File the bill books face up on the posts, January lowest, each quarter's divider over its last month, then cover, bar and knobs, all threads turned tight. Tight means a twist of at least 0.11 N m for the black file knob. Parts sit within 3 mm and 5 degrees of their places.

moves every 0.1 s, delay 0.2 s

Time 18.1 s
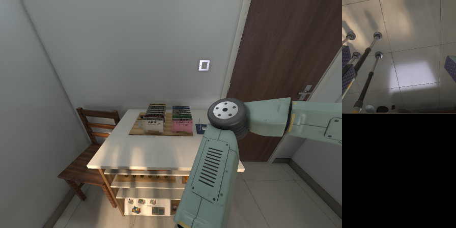C530 R609581264500600500598500480120e539542317

hold
B501499500
B502496501
B504492503
B506487504
B509483505
B511479506
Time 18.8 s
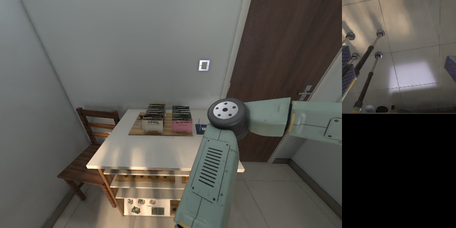C530 R609581264500600500598500480120e540542317

B514475507
B515472508
B517469509
B518466511
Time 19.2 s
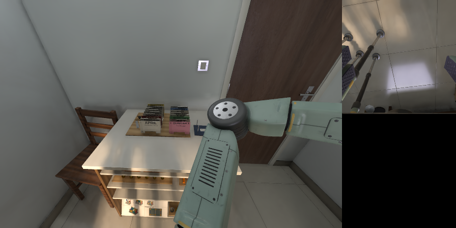C530 R609581264500600500598500480120e540542317

B520463511
B521461511
B522459512
B523457513
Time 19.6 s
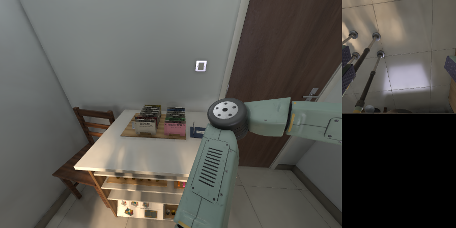C530 R609581264500600500598500480120e539542317

B524455514
B524455514
B525454514
B525454513
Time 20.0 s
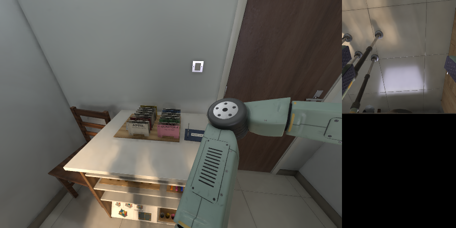C530 R609581264500600500598500480120e541542318

B525455513
B525455514
B524456514
B523457513
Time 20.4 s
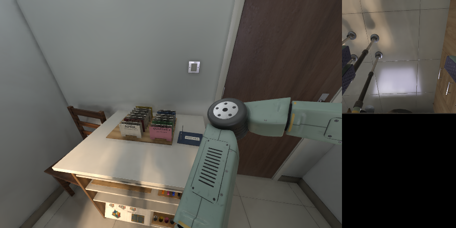C530 R609581264500600500598500480120e541542318

B522459512
B521461511
B520463511
B518466510
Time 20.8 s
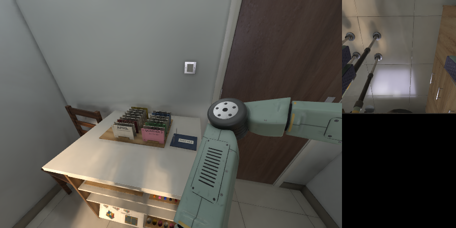C530 R609581264500600500598500480120e541542318

B516470509
B514473508
B513476507
B510480506
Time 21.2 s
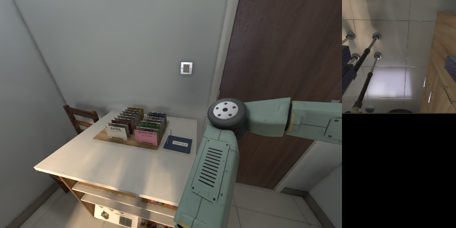C530 R609581264500600500598500480120e540542317

B508484505
B506489504
B504493502
hold
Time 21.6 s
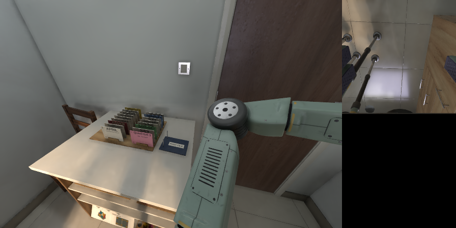C530 R609581264500600500598500480120e539542317

B501497502
B503495505
B505490508
B507486511
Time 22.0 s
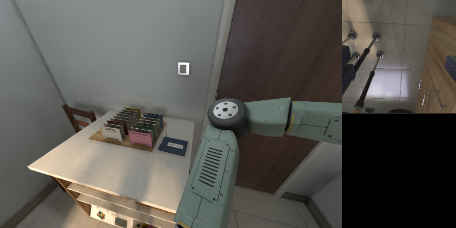C530 R609581264500600500598500480120e539542317

B509482515
B511479519
B513475523
B515472525
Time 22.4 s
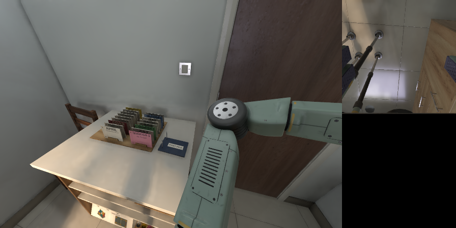C530 R609581264500600500598500480120e539542317

B516468528
B518465530
B520463533
B521461535
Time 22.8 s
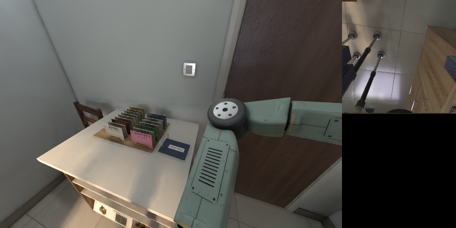C530 R609581264500600500598500480120e539542317

B522459537
B523457539
B523456539
B524455540
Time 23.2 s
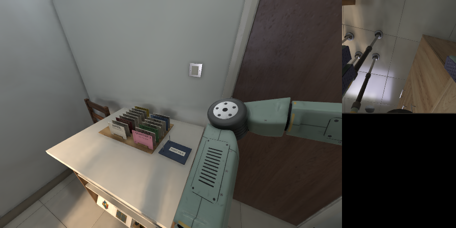C530 R609581264500600500598500480120e539542317

B524455540
B525455541
B524455540
B524455540
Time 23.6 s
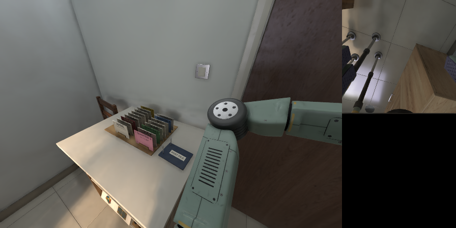C530 R609581264500600500598500480120e539542318

B523456539
B523458538
B521460536
B520462534
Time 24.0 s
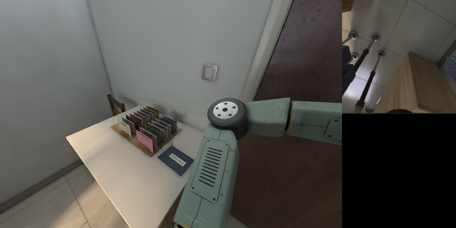C530 R609581264500600500598500480120e539542318

B519465531
B517467529
B516469527
B514473524
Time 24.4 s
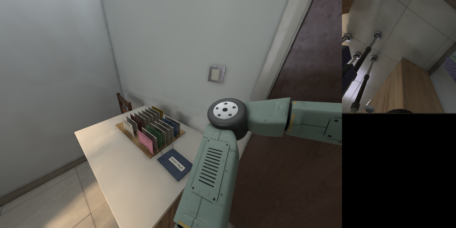C530 R609581264500600500598500480120e539542317

B512477521
B510481518
B508484514
B506488510
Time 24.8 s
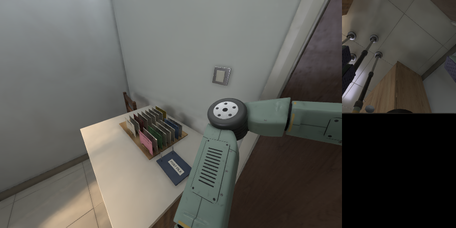C530 R609581264500600500598500480120e539542317

B504492507
hold
hold
hold
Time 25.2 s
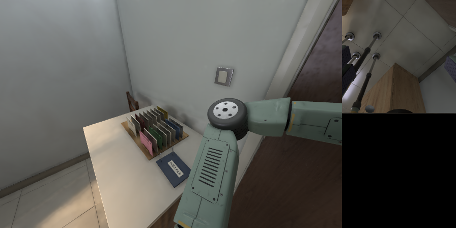C530 R609581264500600500598500480120e539542317

R498489489494500494460
R497477479489501488460
R496471474486501485460
R496471473486500485460
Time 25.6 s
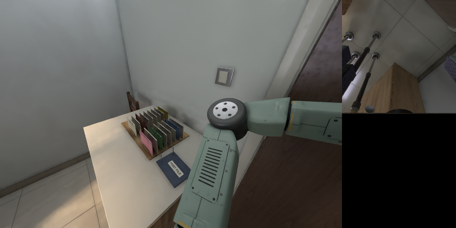C530 R608578261505600495598494480117e536543319

R496471474485500485460
R495471476486501486460
R494470476485501486460
R494470476485501486460
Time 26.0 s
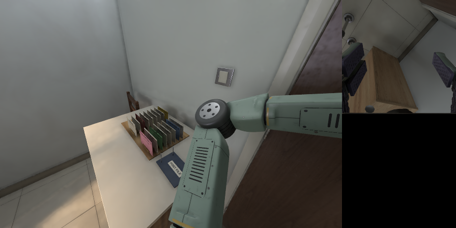C530 R606564249529592473593466484080e530547323

R494471478485501486460
R493469479485502485460
R492469481485502486462
R491469482485501486500
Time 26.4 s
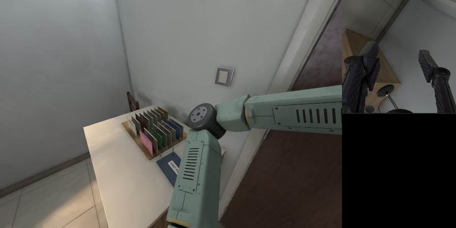C530 R604553241544579457585448491048e526552326

R490469483484501486500
R489468484484502486500
R489468486484503487500
R488467487485503487500
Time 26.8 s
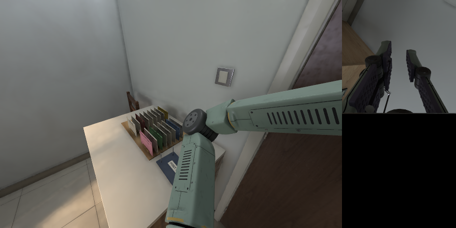C530 R600540233557557441572431503014e523559329

R488468490485502487500
R486468491484502486500
R485468493484503487500e502524504
R484468494484504487500
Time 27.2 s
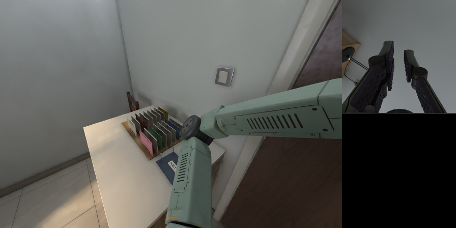C530 R595526228564532430558421517014e522567332

R484467496484504487500
R483467498484504487500
R482468500485504488500
R481469502485504488500
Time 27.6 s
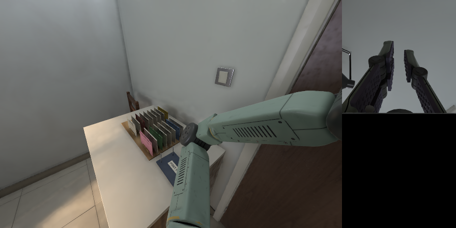C530 R587511226563499422542417535014e523576332

R479468504484505487500
R479469506484505487500
R478470509484505487500
R477471512485506488500
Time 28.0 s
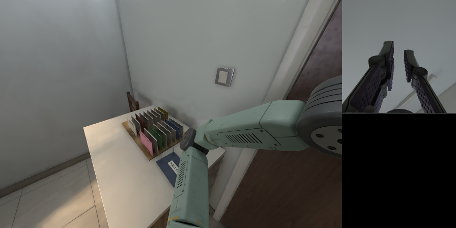C530 R579498228555471422530420551014e523582333

R475471515484506488500e508520497
R475472516485506488500e507518498
R474474518485507487500
R473476522485507487500
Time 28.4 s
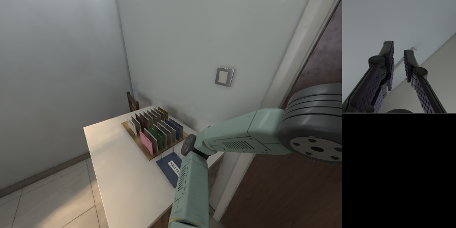C530 R570487233544449426523427564014e525590332

R471477525485508487500
R471479526485508488500
R470481529485508488500
R471485531485507488500
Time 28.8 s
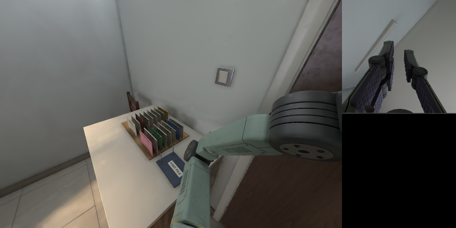C530 R558477242525428436518438576014e532598329

R469488533485507487500
R470490534485508488500
R469492536485508488500
R470495536485508487500
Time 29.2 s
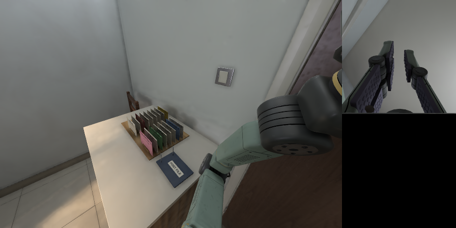C530 R543470257503412453517454587014e549609318

R470498537485508487500
R471501538486508487500
R471504539486508487500
R471506540485508487500
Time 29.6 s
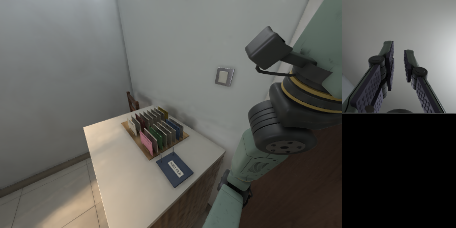C530 R532469270485406470520467592014e563614304

R473509538486508487500
R473512539486508486500
R473516540485508486500
R477516536486508487500
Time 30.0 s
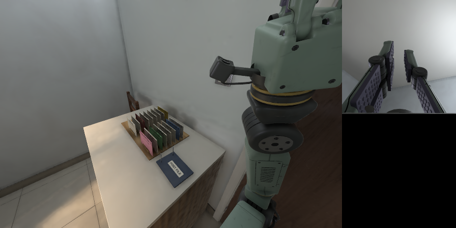C530 R519473288463407494527483595014e574614290

R486511522491505491500
R495504509
hold
hold
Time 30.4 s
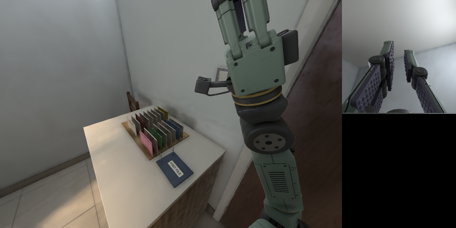C530 R513478298452413508532492594014e581612279

hold
hold
R491510515495503495500
R482520530490506489500
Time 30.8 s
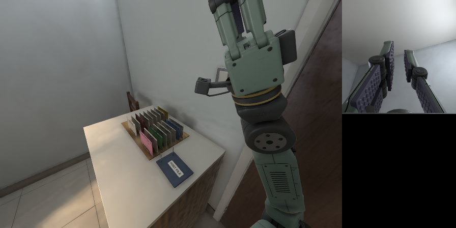C530 R513478298452413509532492594014e581612279

R479527536487507486500
R481529536487507486500
R483531535487507485500
R484533535486507485500e513479468
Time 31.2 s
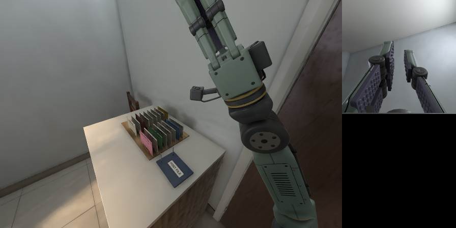C530 R506486310441423524538499592014e586608268

R486536535486507485500e512477468
R488538534487507485500e509477473
R490540533487506484500e508478476
R491540532487506485500e506476481
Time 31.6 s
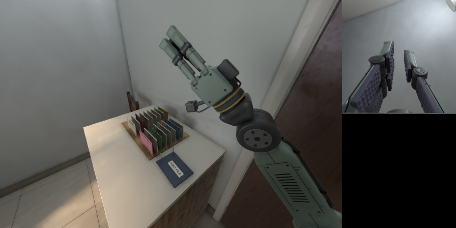C530 R499503326429446545549508587014e590601258

R493542531487506484500e505475483
R495544530487506484500e504475485
R498544529487506484500
R500546529487506484500
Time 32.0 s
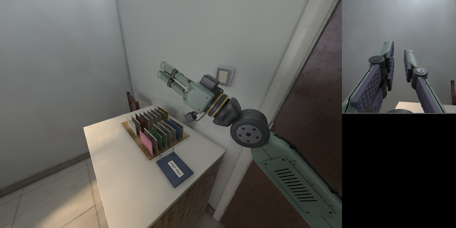C530 R496518337424468557557510582014e592592251

R502546527487505485500e501474493
R504548527487504484500e500472496
R505547525488504484500e499473500
R506548525487504484500e499472502
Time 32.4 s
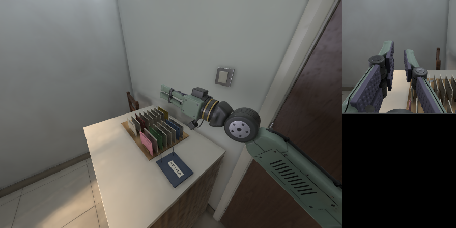C530 R497537349425496566565512575014e593582248

R508549524487504484500e498471504
R510549523487504484500e497472507
R512549522488504484500e495472510
R512548521488503484500e495473512
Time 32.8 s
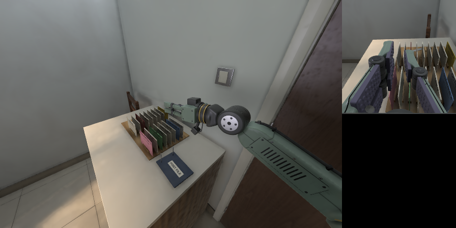C530 R500560361432529567572508569014e592572251

R512546519488503485500e493473515
R513544518489503486500e492474517
R513544518489503486500
R512540516490503486500
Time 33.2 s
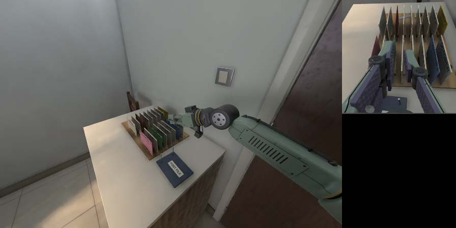C530 R505580369443553563576504565014e590562257

R508525510493502491500
R503508503
hold
hold
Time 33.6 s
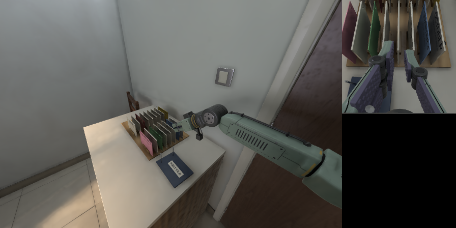C530 R509591374452566558577500563014e588557262

R500500500
hold
R495506504
R487518512e495497516
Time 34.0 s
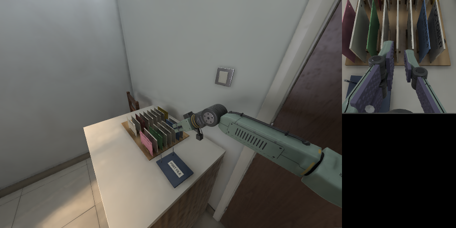C530 R509591374452566558578500563014e588557262

R482528517e493498523
R483532519e493501525
R486530517501500500500e493503524
R488527515
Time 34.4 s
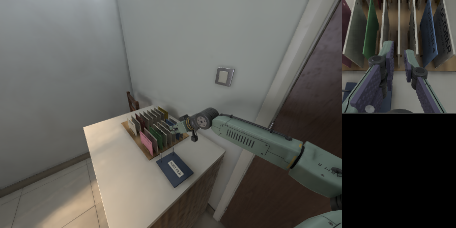C530 R503600380452566558577500563014e585557271

R490523512
R493515508
R497508504
hold
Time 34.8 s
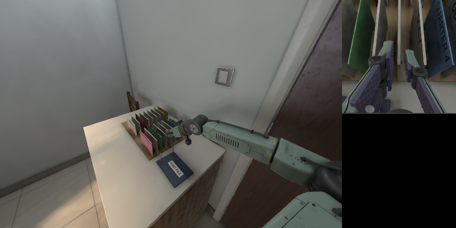C530 R498610385452565559577500563014e583559278

hold
hold
R500500500500500500486
hold
hold
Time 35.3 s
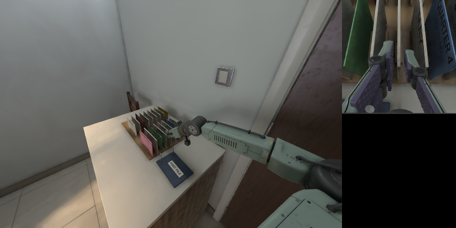C530 R498611385452565559577500563014e583559279

hold
hold
hold
hold
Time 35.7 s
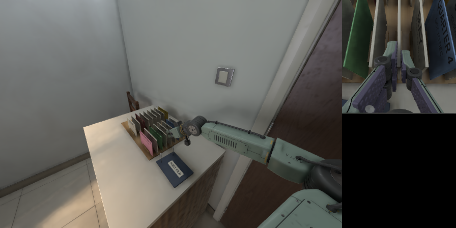C530 R498611385452565559577500563003e583559279

hold
R500495500
R500488500
R500477500
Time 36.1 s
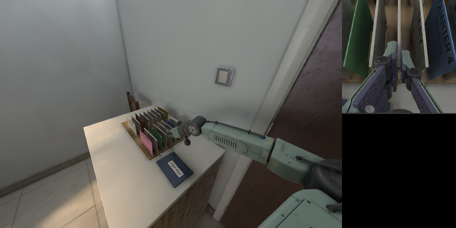C530 R498610385452565559577500563003e583559279

R500467500e498488496
R500459500e496484496
R500455500e496484496
R500454500e496489499
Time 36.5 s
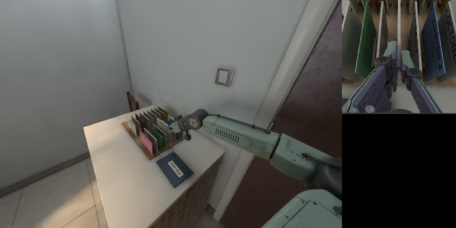C530 R498598385452565559577500563003e582555277

R500453500500500500500e499500503
R500464500e499504505
R500482500
hold
